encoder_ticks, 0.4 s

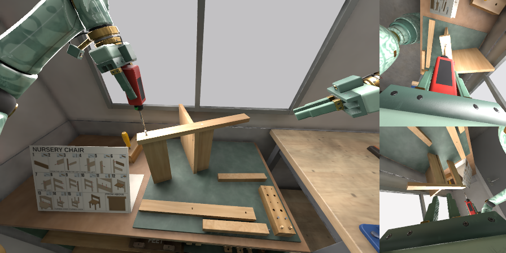R joints 84 49 -49 88 -95 102 116, 518 -192 468, 10 77 -63, -97 21 11, 20. L joints 113 55 -70 93 -121 140 95, 450 280 506, 5 -27 -96, 98 20 0, 42. Torso joints 367. Base. Head 16 37. Camera 140 24 649, 77 22 -60, 27 -96 0
3008,2610,1487,3051,968,3204,3365,20,3329,2672,1250,3104,673,3643,3134,42,367,0,0,2048,2226,2464

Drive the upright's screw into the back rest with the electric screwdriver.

3008,2610,1487,3051,968,3204,3365,20,3318,2673,1255,3113,674,3634,3145,32,367,0,0,2048,2226,2464
